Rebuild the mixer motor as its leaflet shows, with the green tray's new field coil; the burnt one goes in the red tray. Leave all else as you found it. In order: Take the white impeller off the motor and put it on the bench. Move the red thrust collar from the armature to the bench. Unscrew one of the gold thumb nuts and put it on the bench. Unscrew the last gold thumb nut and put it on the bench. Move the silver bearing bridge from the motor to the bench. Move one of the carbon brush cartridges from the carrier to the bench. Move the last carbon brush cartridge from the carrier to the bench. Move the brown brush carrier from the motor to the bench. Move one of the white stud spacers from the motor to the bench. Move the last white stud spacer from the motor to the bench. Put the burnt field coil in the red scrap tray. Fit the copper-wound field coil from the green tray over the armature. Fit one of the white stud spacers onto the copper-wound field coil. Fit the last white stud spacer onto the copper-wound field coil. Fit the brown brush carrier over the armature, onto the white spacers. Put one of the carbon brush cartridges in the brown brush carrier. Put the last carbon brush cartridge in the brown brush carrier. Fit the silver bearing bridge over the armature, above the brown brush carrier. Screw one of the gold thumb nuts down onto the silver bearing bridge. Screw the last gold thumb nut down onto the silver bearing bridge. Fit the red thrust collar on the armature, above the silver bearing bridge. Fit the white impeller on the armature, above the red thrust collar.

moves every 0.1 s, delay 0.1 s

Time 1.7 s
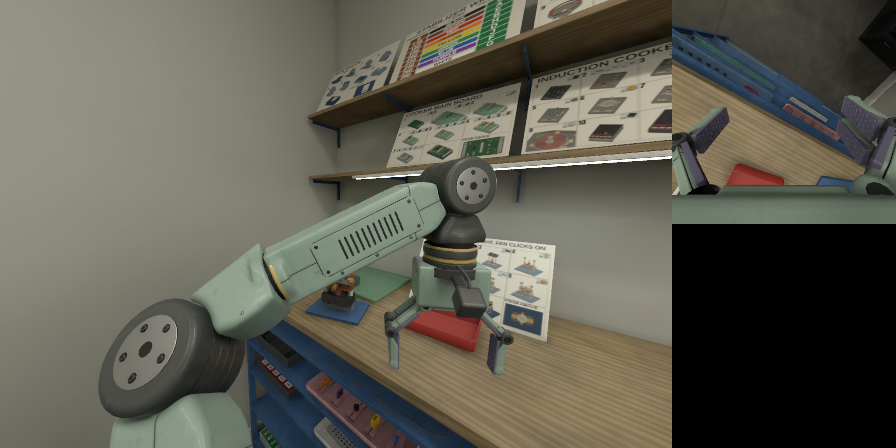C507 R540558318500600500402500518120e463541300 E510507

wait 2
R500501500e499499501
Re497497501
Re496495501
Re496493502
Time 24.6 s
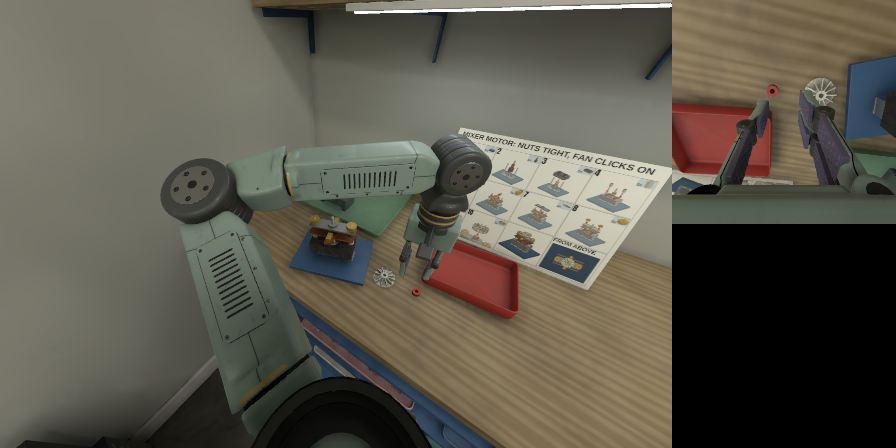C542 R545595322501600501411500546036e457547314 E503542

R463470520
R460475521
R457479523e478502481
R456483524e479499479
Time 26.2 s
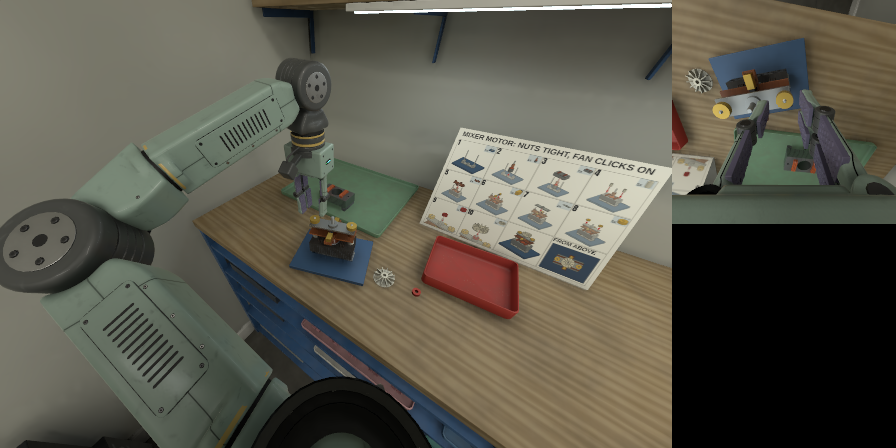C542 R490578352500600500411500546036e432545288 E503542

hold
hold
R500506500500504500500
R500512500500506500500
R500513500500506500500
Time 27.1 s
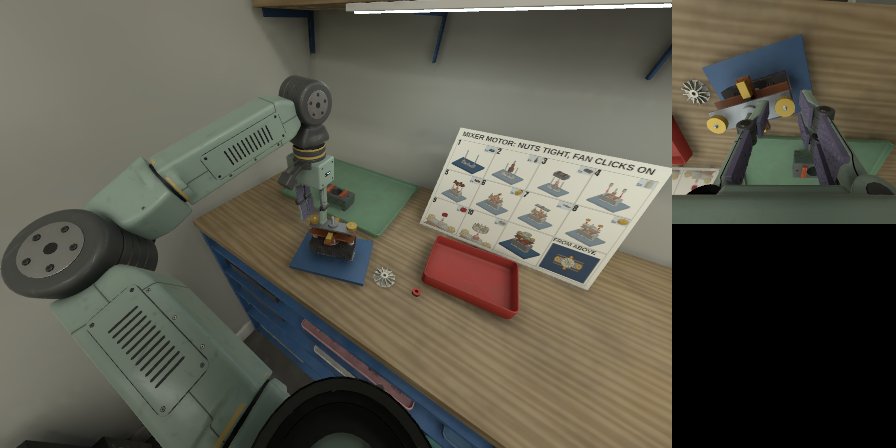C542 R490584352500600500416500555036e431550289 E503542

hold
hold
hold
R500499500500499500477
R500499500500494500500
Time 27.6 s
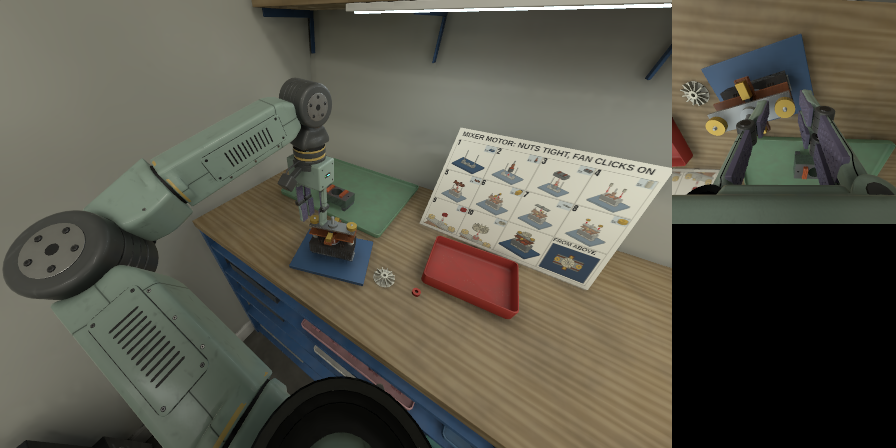C542 R490584352500600500417500555036e431550289 E503542

R500500500500474500500
R500500500500454500500
R500500500500443500500
R500500500500442500500e504476488
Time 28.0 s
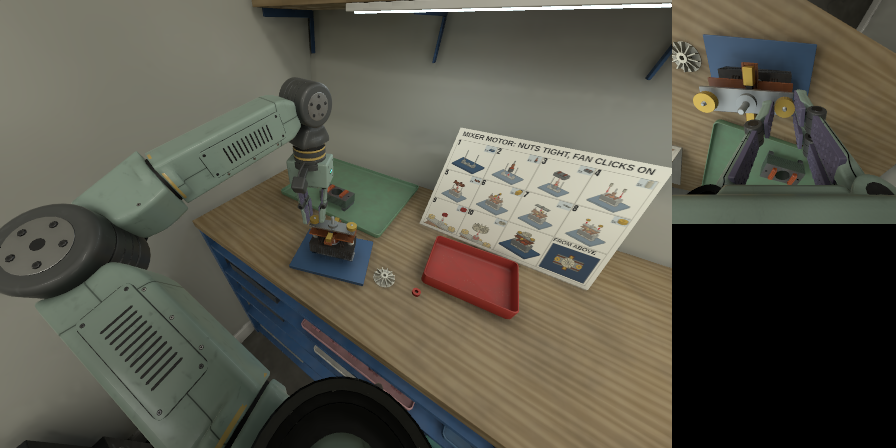C542 R490584352500600500401500511023e431546287 E503542

R500500500500440500500e504481491
R499500500500439500500e502490495
R499500500500440500500e500499499
R499500500500439500500e500498499
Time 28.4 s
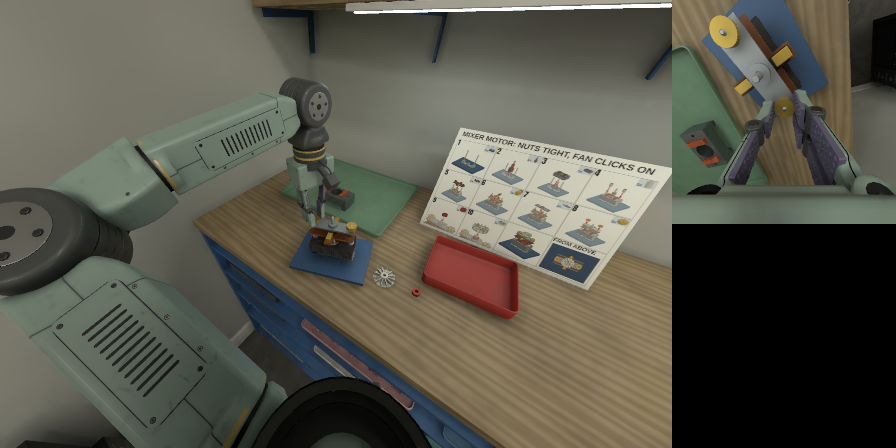C542 R490584352500600500428500430022e432539284 E503542

R500500500500440500500e500500500
R500500500500440500500e500500500
R499500499500439500500e500501500
R499500499500441500500e499501500
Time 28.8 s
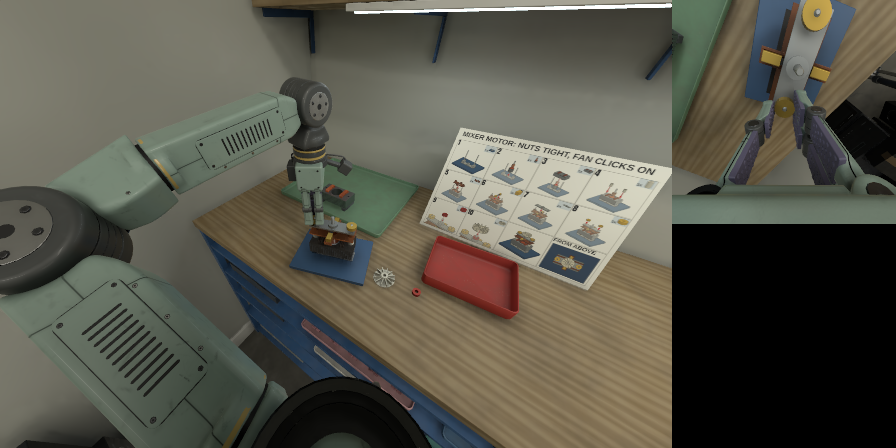C542 R490584352500600500511500401022e433539284 E503542

R500500499500441500500e500498499
R500500499500440500500e500501500
R500500499500439500500e500499499
R500500499500441500500e500500500
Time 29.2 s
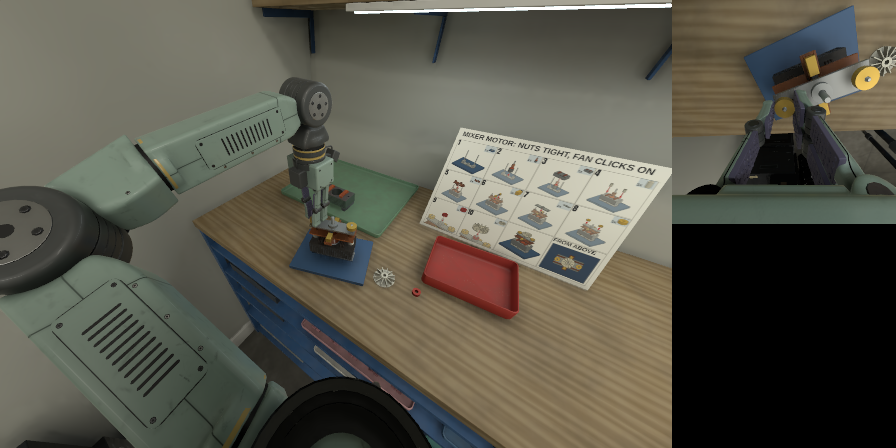C542 R489584352500600500584500446022e433539284 E503542

R500500499500440500500e500500500
R500500499500440500500e500500499
R500500499500439500500e499504502
R500500499500441500500e499502501
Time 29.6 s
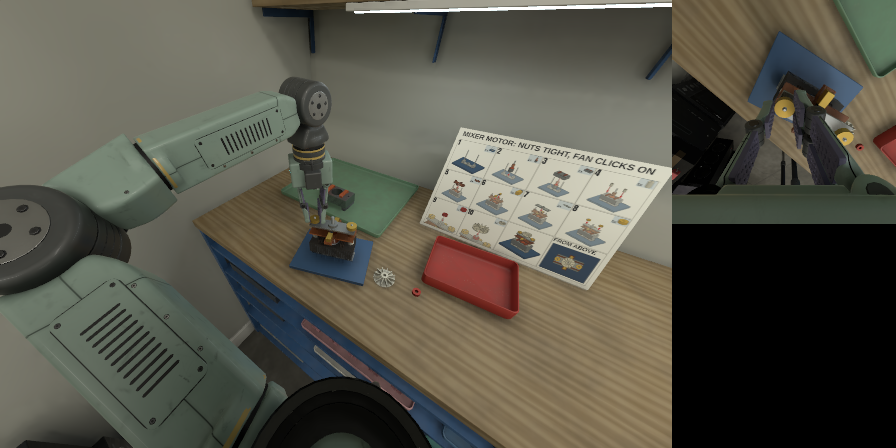C542 R489584352500600500595500532022e433538283 E503542

R501500499500440500500e500500500
R501500500500439500500e500501500
R501500500500440500500e500498499
R500500500500439500500e499501500
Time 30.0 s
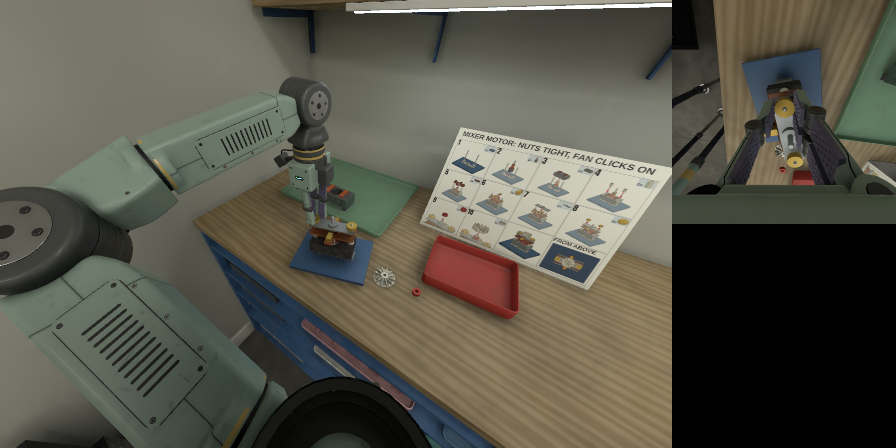C542 R490584352500600500534500594022e432539284 E503542

R500500500500440500500e501496498
R500500500500443500500
R500500500500464500500
hold
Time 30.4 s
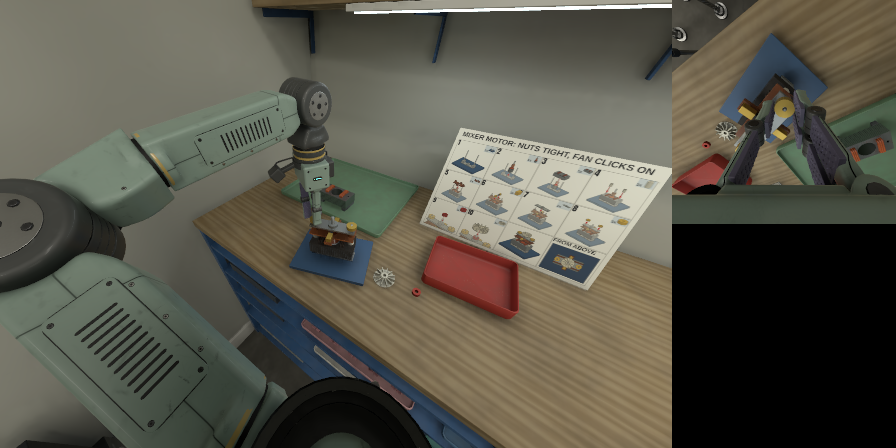C542 R490584352500600500454500589022e433536283 E503542

R500500500500498500500
hold
hold
R500500500500525500515
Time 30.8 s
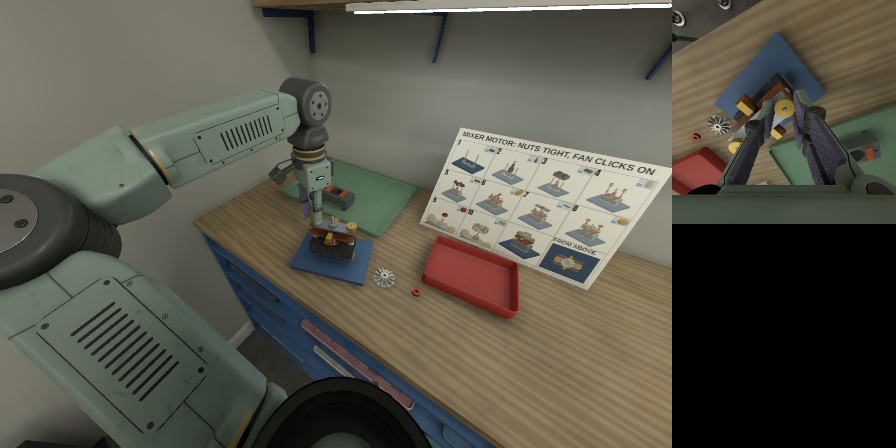C542 R490584352500600500450500586022e434535282 E503542

R500500500500550500509e493523510
R500500500500560500500
R500501500500559500500
R500500500500560500500
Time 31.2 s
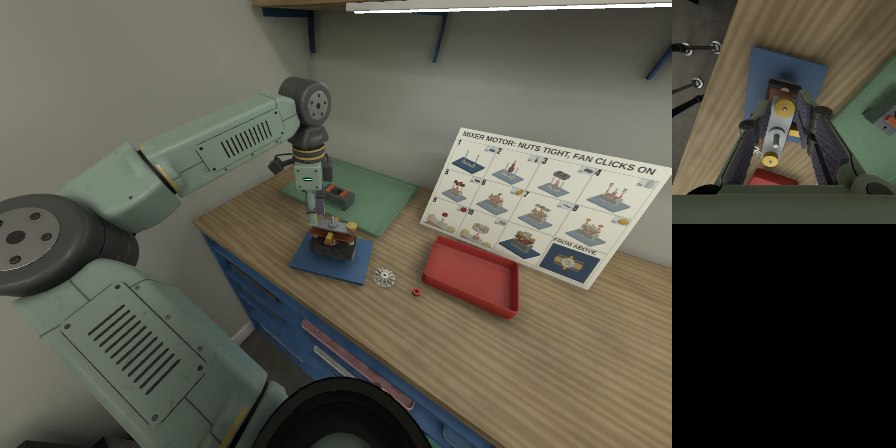C542 R490584352500600500517500599031e432542285 E503542

R500500500500560500500e499509505
R500500500500560500500e500504503
R500500500500561500500e500498499
R500500501500560500500
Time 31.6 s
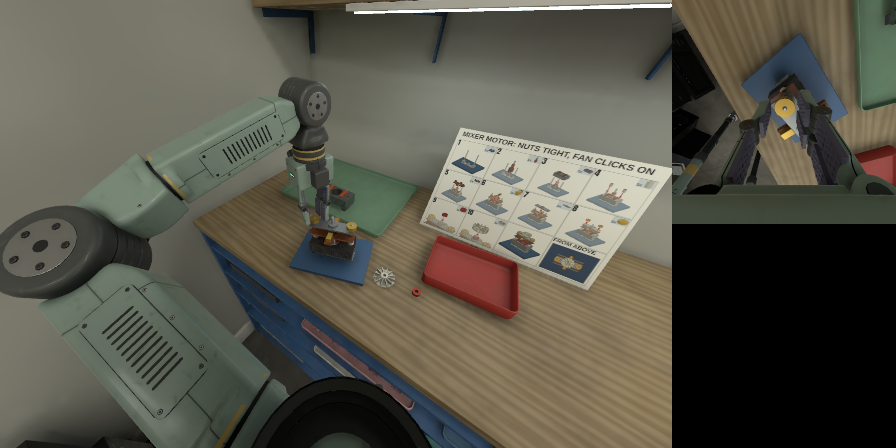C542 R490584352500600500587500549031e431547288 E503542

R500500501500560500500e500500500
R500501500500561500500e500501500
R499500499500561500500e500498498
R500500500500559500500e500498499
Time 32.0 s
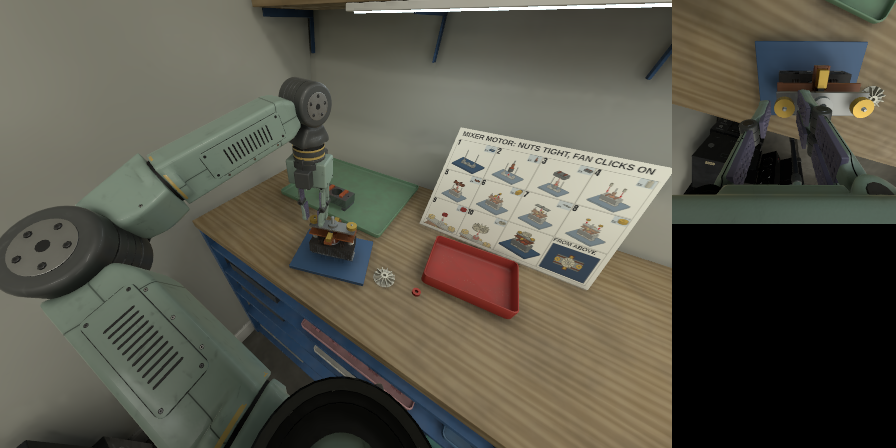C542 R489584352500600500592500462031e431547288 E503542

R500500501500560500500e500498499
R501500500500561500500e500500500
R501500500500560500500e499502500
R500500500500560500500e500501501
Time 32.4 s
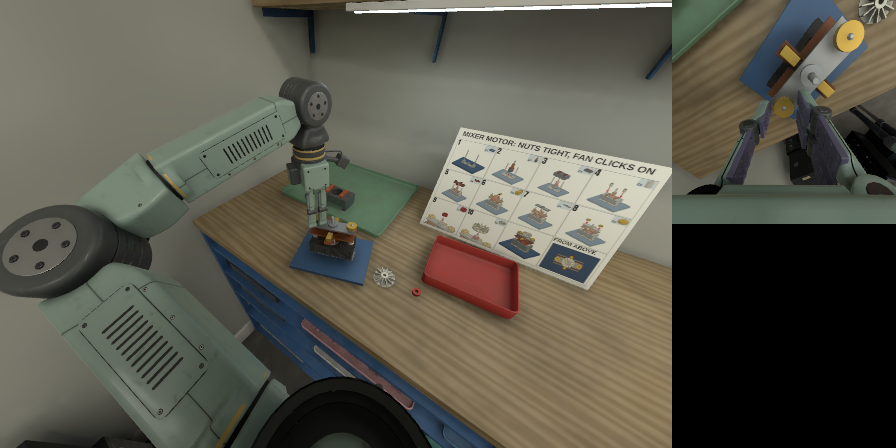C542 R490584352500600500527500404031e431547288 E503542

R500500500500559500500e499502500
R500500500500560500500e500497498
R500500500500561500500e500501500
R500500500500561500500e500500500
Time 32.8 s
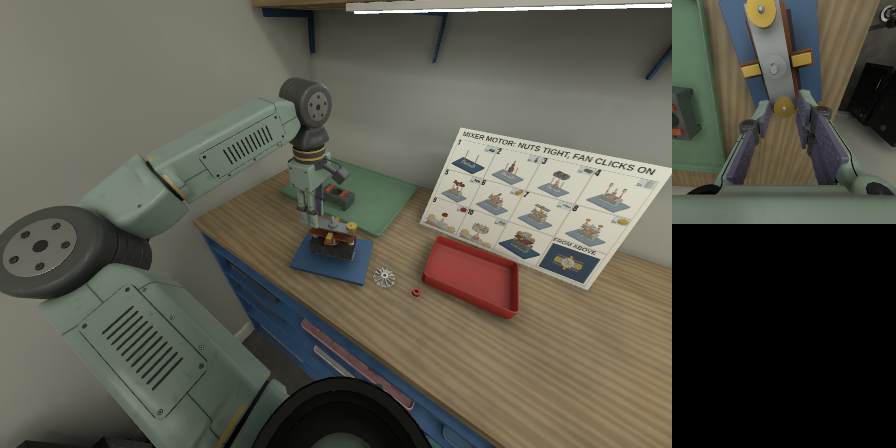C542 R490584352500600500443500418031e431547288 E503542

R501500500500561500500e500502501
R500500500500561500500e501496499
R500500500500559500500
R500500500500560500500e499512506
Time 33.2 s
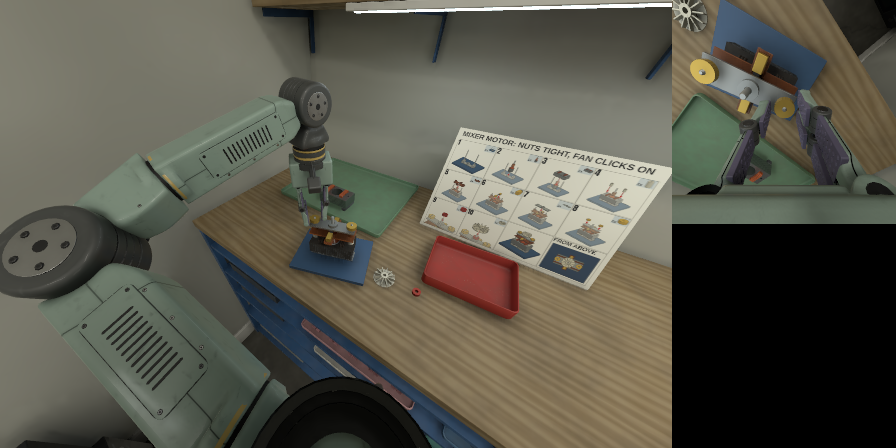C542 R490584352500600500400500494031e431547288 E503542

R500501500500557500500e500504502
R500500500500536501500e501494498
hold
hold
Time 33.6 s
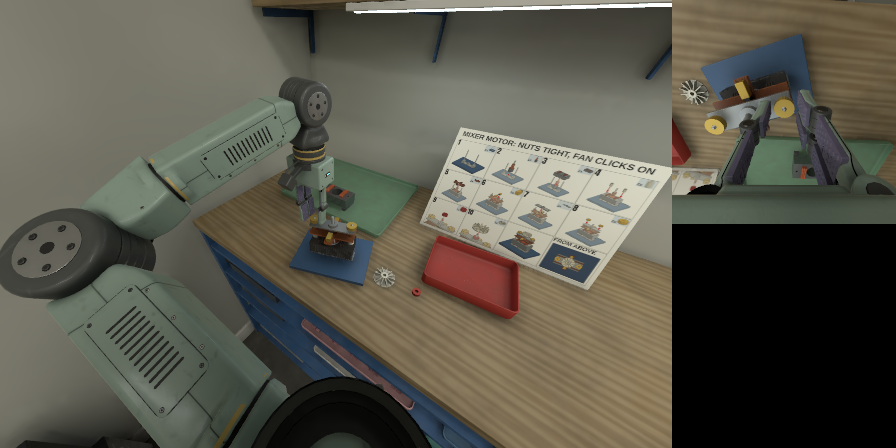C542 R490584352500600500417500556031e431549288 E503542

hold
R500500500500498500482
R500500500500494500500
R500500500500475500500
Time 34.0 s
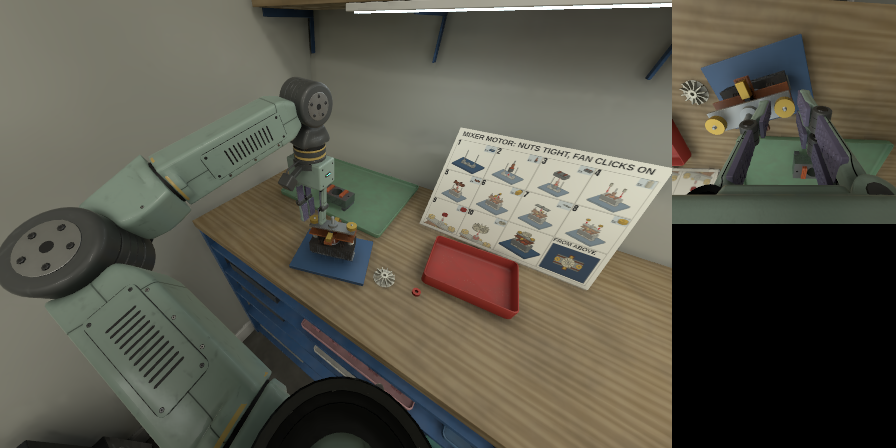C542 R490584352500600500416500554030e431548288 E503542

R499500500500454499500
R500500500500444499500e503477488
R500500500500442500500
R500500500500441500500e503489495
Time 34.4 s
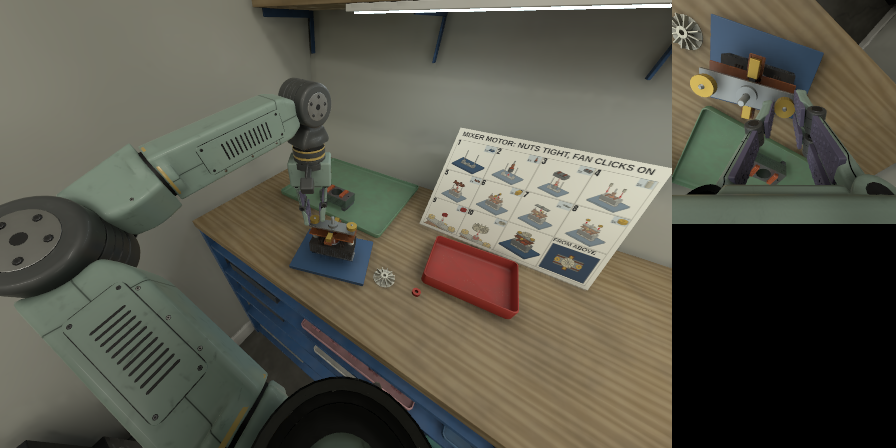C542 R490584352501600500401501489022e432543285 E503542

R500500500500440500500e501497499
R499500500500440500500e501499501
R500500500500441500500e500501501
R500500500500439500500e501499500
